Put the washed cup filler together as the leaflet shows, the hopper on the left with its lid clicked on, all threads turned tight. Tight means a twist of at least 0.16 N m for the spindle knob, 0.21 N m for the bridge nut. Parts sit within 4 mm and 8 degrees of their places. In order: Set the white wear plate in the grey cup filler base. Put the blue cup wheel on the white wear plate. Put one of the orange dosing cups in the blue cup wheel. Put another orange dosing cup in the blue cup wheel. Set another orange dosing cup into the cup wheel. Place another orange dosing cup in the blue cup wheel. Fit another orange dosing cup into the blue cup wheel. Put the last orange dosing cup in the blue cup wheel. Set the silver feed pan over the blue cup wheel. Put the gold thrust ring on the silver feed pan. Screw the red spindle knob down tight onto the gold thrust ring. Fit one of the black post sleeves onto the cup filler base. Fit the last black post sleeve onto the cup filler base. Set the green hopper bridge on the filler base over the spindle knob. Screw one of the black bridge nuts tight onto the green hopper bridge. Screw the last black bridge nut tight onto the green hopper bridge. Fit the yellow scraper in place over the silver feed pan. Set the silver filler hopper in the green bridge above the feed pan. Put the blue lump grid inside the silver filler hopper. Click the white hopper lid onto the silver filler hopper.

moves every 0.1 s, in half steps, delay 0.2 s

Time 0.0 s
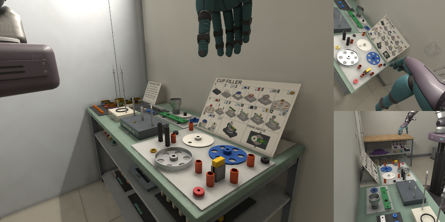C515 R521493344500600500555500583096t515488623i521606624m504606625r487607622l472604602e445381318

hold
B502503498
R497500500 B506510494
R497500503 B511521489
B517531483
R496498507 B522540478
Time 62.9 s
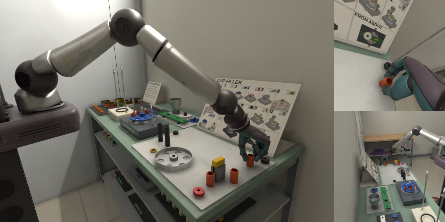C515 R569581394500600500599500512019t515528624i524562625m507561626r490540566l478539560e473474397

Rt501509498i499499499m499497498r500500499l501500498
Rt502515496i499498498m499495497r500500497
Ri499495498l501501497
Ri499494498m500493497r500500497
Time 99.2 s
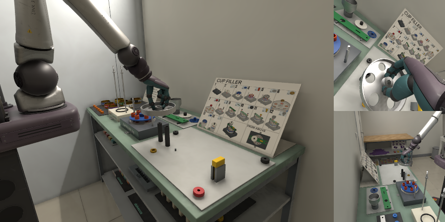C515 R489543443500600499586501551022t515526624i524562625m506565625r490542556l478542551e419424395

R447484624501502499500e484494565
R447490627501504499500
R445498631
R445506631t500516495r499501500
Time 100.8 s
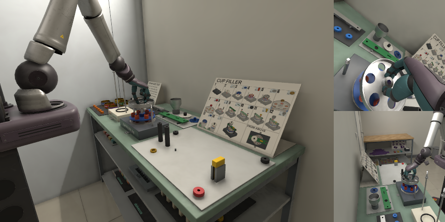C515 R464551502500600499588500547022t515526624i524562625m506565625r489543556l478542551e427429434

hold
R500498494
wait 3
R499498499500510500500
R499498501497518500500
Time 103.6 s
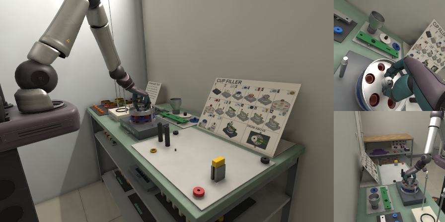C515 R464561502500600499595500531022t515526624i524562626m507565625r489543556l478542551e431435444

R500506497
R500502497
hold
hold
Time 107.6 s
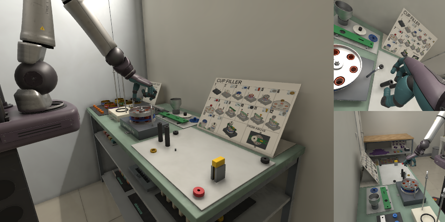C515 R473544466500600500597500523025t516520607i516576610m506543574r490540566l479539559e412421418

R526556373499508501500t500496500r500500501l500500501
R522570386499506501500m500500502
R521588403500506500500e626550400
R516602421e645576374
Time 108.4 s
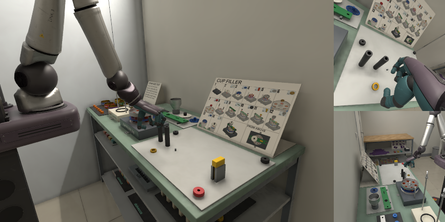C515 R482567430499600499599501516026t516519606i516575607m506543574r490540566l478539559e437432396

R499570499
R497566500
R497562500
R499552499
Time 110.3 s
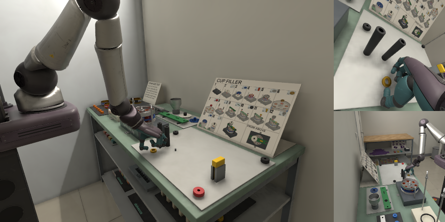C515 R482588429500600500599500516026t516519606i516575607m506543574r490540566l478539559e460459380

R496520501i500495500
R497516503t500502500i500495500
R499510501i501495500
Rt500503500i501495500
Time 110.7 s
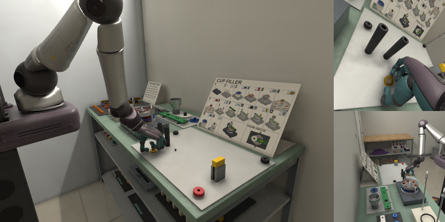C515 R482590429500600500599500516019t517522606i517570607m506543574r490540566l478539559e462461380

Rt500504500i500495500
Rt500504500i500495500
Ri500500501
Rt500501499i500498499
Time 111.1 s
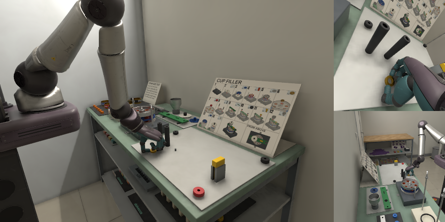C515 R482591429500600500599500516014t517526606i518565607m506543574r490540566l478539559e463463380

Rt501503498i501496498m500500497r500500497l501500498
hold
Rt500504499i501494499m500500497r500500497l501501497
Rt499503499m500500497r500500497l501500497
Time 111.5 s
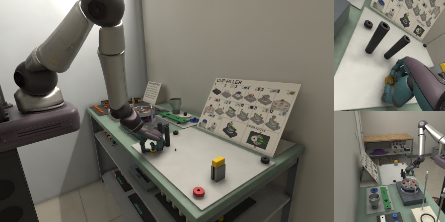C515 R482591429500600500599500516012t518527606i518565607m506543572r490540564l479539558e463463380

R497492500m500500497r500500497
R497480500i501494498m500500497r500500497l500500498
R497458500e470448515
R499430501m500500497r500501497l500500498
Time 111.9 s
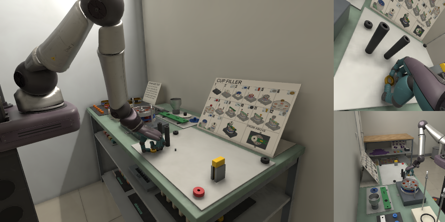C515 R482591429500600500599500516011t518528606i518565608m506543569r490540561l479539555e463463380

R495404510500498500500
R492384521500494500500m500500497l500501498
R488376539500490500500
R483378558500486500500m500501498r499501499l500501499e372378583
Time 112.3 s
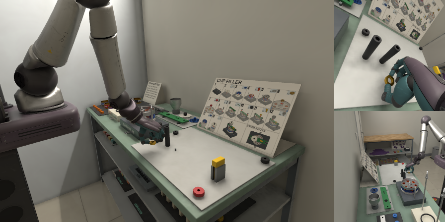C515 R482580430500600500599500516011t518528606i518565608m506543565r490541558l479539553e456452382

R479388577500480500500e374396594
R476400594500476500500
R473416608500474500500i501494497m500501499r500501499l500501499
R470430619501472499500
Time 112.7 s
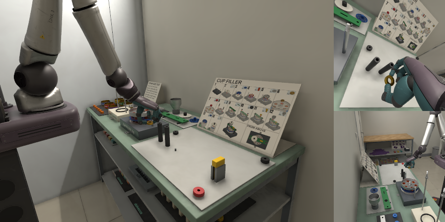C515 R480561439500600500597500524012t518528606i518565608m506544563r490541557l478541552e436432394

R468446626501470499500
R468460632503468500500
R468474635501466501500
R466486636501466501500
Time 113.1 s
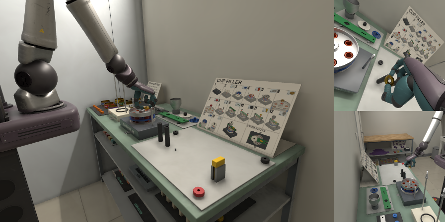C515 R475550459501600499592499539012t518528606i518565608m506545562r490542556l478542551e422424407

R466498636500466500500
R465508635500468500500
R467520628500470500500
R470532617500472500500
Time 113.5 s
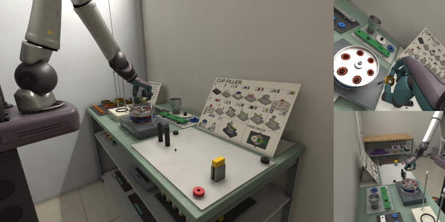C515 R471548478500600500584500554012t518528606i518565608m506545562r490542556l478542551e424425415

R476540591501478499500
R483544560503484500500
R491536531
R495522513
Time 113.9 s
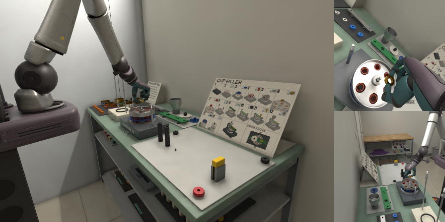C515 R466552497501600499575500567012t518528606i518565608m506545562r490542556l478542551e435431424

hold
hold
hold
hold
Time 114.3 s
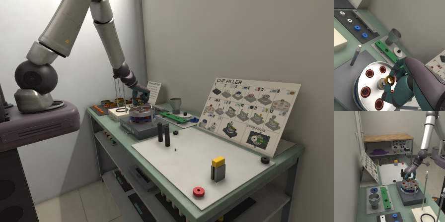C515 R464557502500600500572500569012t518528606i518565608m506545562r490542556l478542551e441435427

Rt498502499i501493496r500501500
hold
R500500494
hold
hold
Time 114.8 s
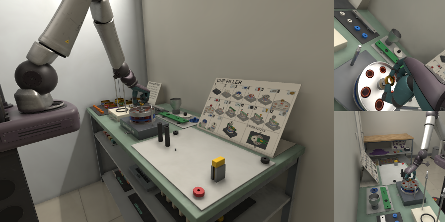C515 R464557502500600500572500569012t517528607i518564608m506545562r490543556l478542551e441435427

R500498497
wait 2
R499508499500500497500
R499518499502500496500
R497528500
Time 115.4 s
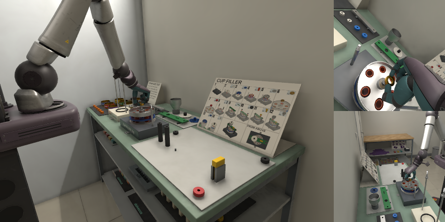C515 R465557501500600500572500569012t517528607i518564608m506545562r490543556l478542551e441435427

R499530499
R499528499
R499524499
R499516499
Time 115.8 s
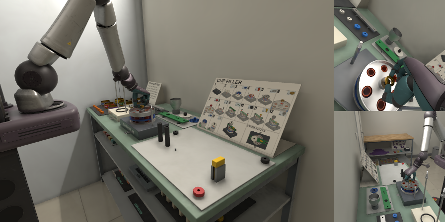C515 R465561501502600501572498569012t517528607i518564608m506545562r490543556l478542551e445438427

hold
hold
hold
hold
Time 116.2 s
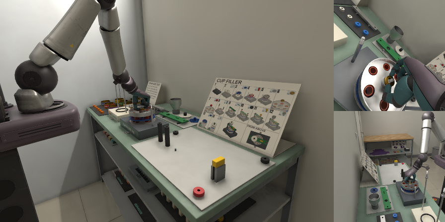C515 R465564502502600501572498569012t517528607i518564608m506545562r490543556l478542551e449441428

hold
Rt500501500i501497499
R499496499t500500501i500499500
R499486499t500498500i500502500
R499472499t499495500i499504500
R499454499t499491499i499510499m500499503r500499502l500499501
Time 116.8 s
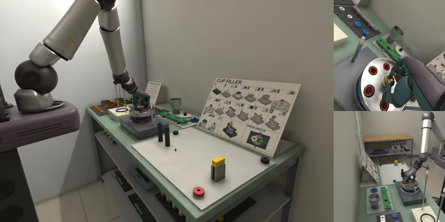C515 R465564501502600501572498569013t517527607i518565608m506545562r490543556l478542551e448441428

R500442497m500499506r500500504l501497503
R500444497t500497500i499505500r500499504l501498505
R500454497m500500506r500497504l500499503
R500470500t501501500m500500506r500498504l500500502
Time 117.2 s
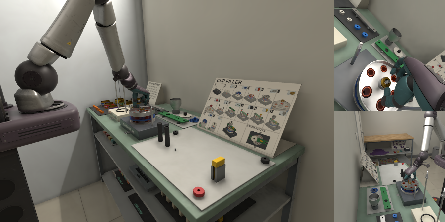C515 R464558502502600501572498569025t516519607i517574607m506544565r490542558l478540552e443436427

Rr500499505l500501503
hold
R500496497m500500501l500500503
hold
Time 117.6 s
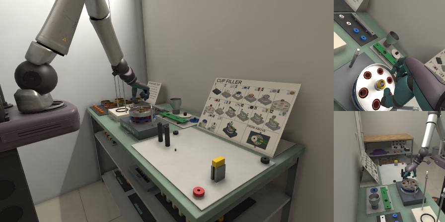C515 R464553502502600501572498569025t516519607i516575608m506544572r490540563l478539556e437432425

hold
Rt500499501i500501502m500500501
Rt501495508i500507510m500500512l501500500
Rt503486515i501519516m499513534
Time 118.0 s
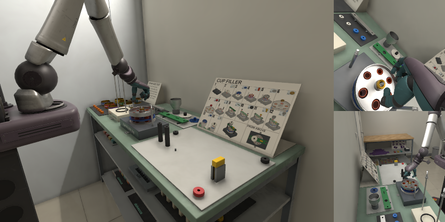C515 R465552502502600501572498569025t517519607i516575608m506544574r490540566l478539559e437432425

Rt499476515i505526513m499543547
Rt498475508i507521506m501557537
Rt499484502i504508501m501542516
Rt499493499i503503499m501523501
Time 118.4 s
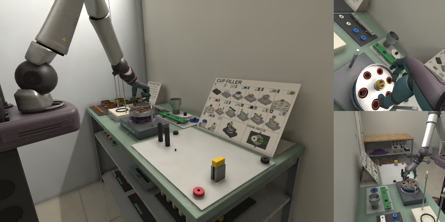C515 R465552502502600501572498569056t518505622i517595624m505557609r490540566l479539559e437432425

Rt499497499m500511499
Ri502502500
hold
hold
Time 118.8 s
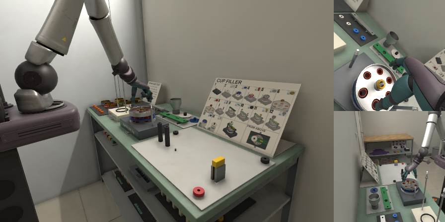C515 R465552502502600501572498569096t516489623i523605624m506605625r490540566l479539559e437432425

R502482493t499504501i500497501m500497500
R506466480500502500500t499517501i500485501m500487500
R517452454500504500500t500517501
R526450423500506500500t500513500i500489499m500487500
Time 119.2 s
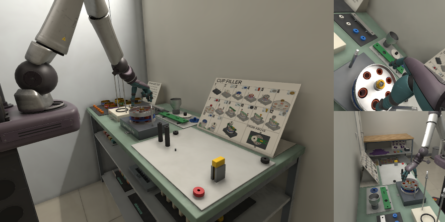C515 R465551501502600501572498569096t515490623i524604625m506604625r490540566l479539559e436432425

R537456396501508501500t500512500i500489500m500488500
R545466378501510501500t500508500i500494500m500488500
R549478368500510500500t500506500i500494500m500495500
R551488364500512500500i500496500m500496500
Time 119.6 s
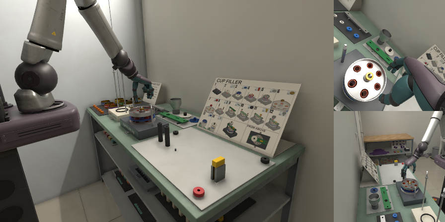C515 R469544489502600501574498567062t515509624i524586625m506587625r490540566l479539559e426426418

R549496363500512500500t500506500
R551502361499512501500t500501500e468490484
R549508360499510501500t500507500i500496500m500496500r500500499e480494491
R551512361500510500500t500498500i500499500m500499500r500500501e495498491
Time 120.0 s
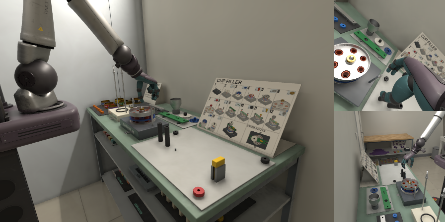C515 R478542468502600501578498562051t515515624i524581625m506581625r490540566l479539559e417422411

R549514363500512500500i500501500
R551516361500512500500t500496500i500502500r500500501
R549518363500512500500
R549522363500512500500
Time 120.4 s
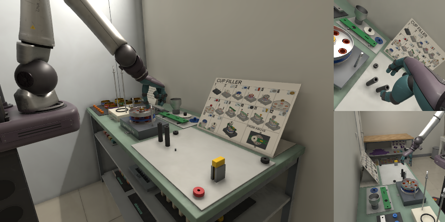C515 R486544446501600501582498557050t515515624i524580625m506580625r490540566l479539559e415422409

R549524363499510501500
R549526363499510501500
R551528364497510500500e554524455
R549532366499512499500
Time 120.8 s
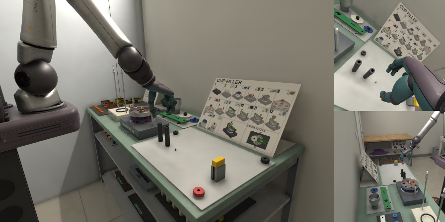C515 R495547424501600501585499552051t515514624i524580625m506580625r490540566l479539559e421423405

R548534367500512500500
R548538367500512500500
R548542367500510500500
R546546368499510499500
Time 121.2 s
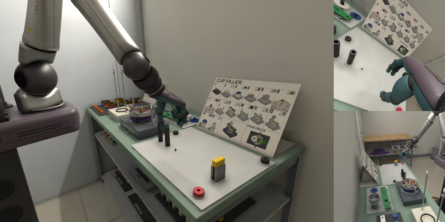C515 R503552403501600501588499547051t515514624i524580625m506580625r490540566l479539559e430428398

R546550371497510500500e558556439
R545556375497510500500
R543566382500510500500
R537576394500510500500
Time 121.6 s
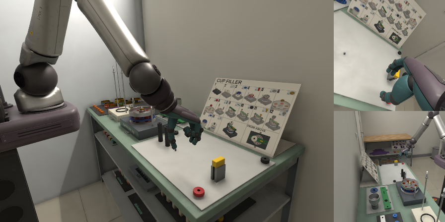C515 R511560382500600500591500542051t515514624i524580625m506580625r490540566l479539559e440435390

R528580419
R519578447
R508568473499502499500
R502556490e518540464
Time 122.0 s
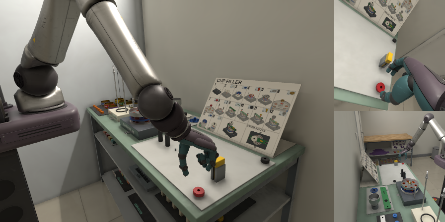C515 R516570366500600500593500538051t515514624i524580625m506580625r490540566l479539559e450447380

R499536499
R499518499
hold
hold
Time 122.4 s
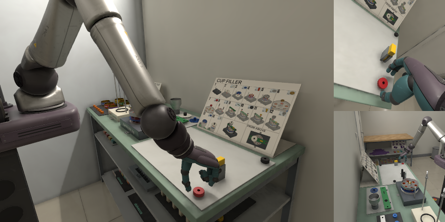C515 R518581363500600500593500537051t515514624i524580625m506580625r490540566l479539559e454454374

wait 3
R497498503
hold
hold
R497498503
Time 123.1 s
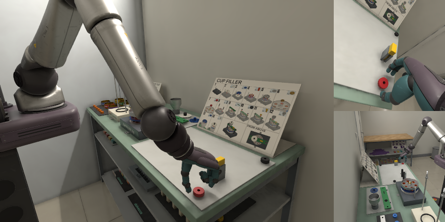C515 R518581363500600500593500537051t515514624i524580625m506580625r490540566l479539559e454455373

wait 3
R497514500t500505500i500495500m500495500
R497528500
R497532500t500505500i500495500m500495500
R499526501t500504500i500495500m500495500
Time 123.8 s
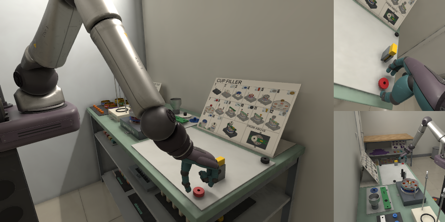C515 R518582363500600500593500537050t515514624i524579625m506579625r490540566l479539559e454455373

R499514501t500504500i500495500m500495500
Ri500495500m500495500
Rt500504500i500495500m500495500
Ri500495500m500495500
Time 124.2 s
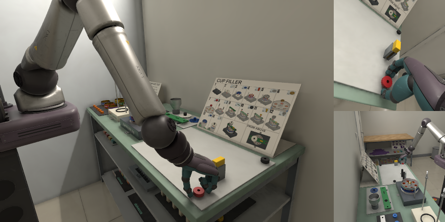C515 R518586363500600500593500537037t515520624i524572625m506572625r490540566l479539559e455458371

Rt500505500i500494500m501495500
Rt500505500i500494500m501495500
Rt500505500i500493500m500495500
R496502501501500501500t500500499i500492500m499500500
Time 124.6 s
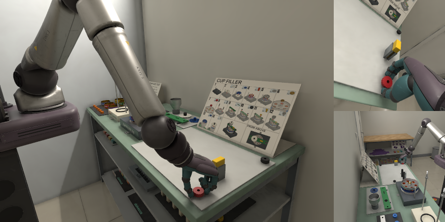C515 R518586363500600500593500537030t515522625i524568626m506566625r490540566l479539559e455458371

Rt500500499i499492499
Rt500505499i499495498m500497499
Rt501512498i499494497m500494498r500500498l500500499
Rt501517497i499492497m500492498r500500497l500500497
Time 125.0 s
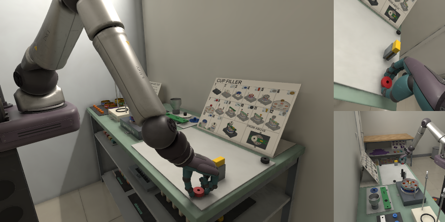C515 R518586363500600500593500537027t515522624i524564627m506565626r490540566l479539559e455458371

R494494503t501518496i498490497m500493497
R493480510r500500497l501500497
R486462529500496500500m500492497r500500497
R477448557499490499500r500500497l501501498
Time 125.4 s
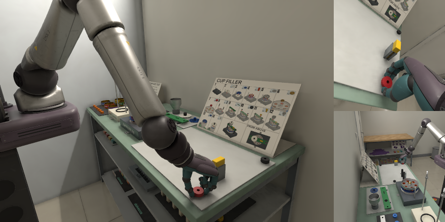C515 R518586364500600500593500537024t515524624i524564626m506563625r490540564l479539557e455458371

R468440583499486499500e466440537
R460438604500482500500i499491498r500500497l500500498e461434543
R456436613500480500500
R453438619501480501500r500501497l500500498
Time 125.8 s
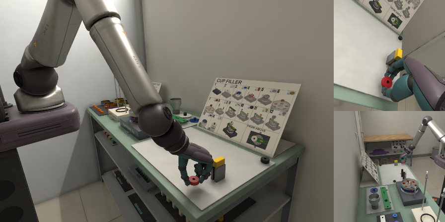C515 R515580371500600500592500540024t515524624i524563626m506563625r490540561l479540554e452451376

R453440622501478501500
R451442623501478501500
R451444623500478500500t502517496r499501499l500501499
R450446624500478500500e449452551
